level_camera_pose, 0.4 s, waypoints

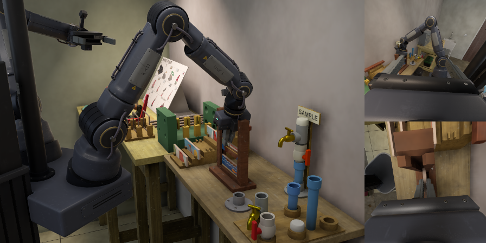R 140 465 1224, -12 94 32, 94 0 34, 7. L -310 136 1418, 63 7 -78, -77 -10 -63, 110. Base. Camera 592, -1 30 95, 100 3 0
R535616556488594532594500534007 L422534605563507422423490437110 B500500500

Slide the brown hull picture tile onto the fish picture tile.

R535622556488594532594500534022
